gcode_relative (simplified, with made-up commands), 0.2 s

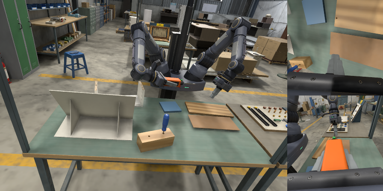R 499 -150 290, -19 94 -29, 98 19 0, 42. L 447 141 196, 8 -41 -91, 1 91 -41, 0. Base. Camera 1363 -396 682, -87 8 -49, 3 99 11

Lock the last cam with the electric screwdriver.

T1 G91 G1 X-1.2 Y-0.2 Z0.5 A0.0 B0.0 C0.0 S31.9
T2 G91 G1 X-1.1 Y-0.2 Z0.5
M100 (base) -32.4 0.1 0.0
